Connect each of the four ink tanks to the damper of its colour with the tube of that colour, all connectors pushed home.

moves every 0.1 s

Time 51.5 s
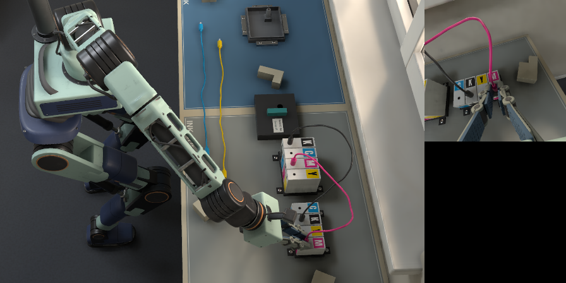C557 R553801374564577503505500400011e452710428

R499500500500500500506
hold
hold
R497497501499499501500
R491493501498499501500
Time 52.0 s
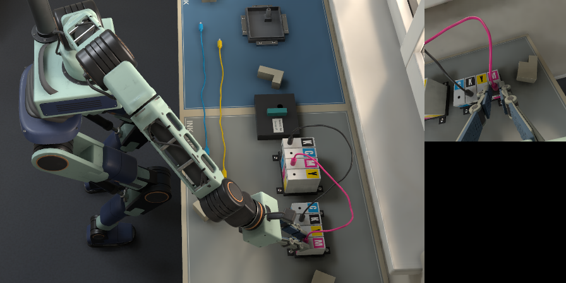C557 R553801374564577503506500400018e452709428

R485490503494497503500
R481489507489494505500
R479489513484492508500
R477491519480490510500
R478493524477487510500
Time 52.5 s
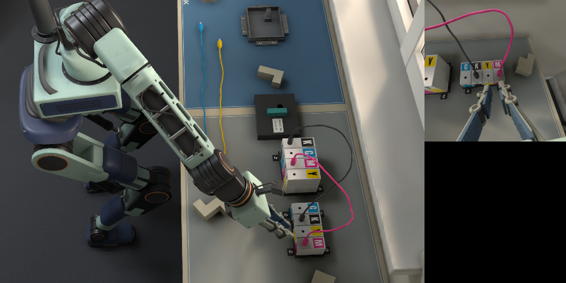C557 R542796380556583491519477404018e448695439

R478496528476485511500
R479498530476486511503
R481499532475486511500
R484500528478487510500
R489501520484491509500
